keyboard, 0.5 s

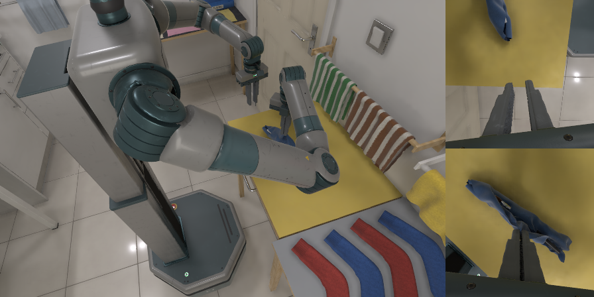R 183 759 694, 0 100 0, 85 0 -52, 2. L 65 748 887, 0 100 0, -90 0 -44, 20. Base. Camera 1641, -7 77 63, 100 9 0

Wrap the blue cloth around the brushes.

R> a5 f6 s2 x2
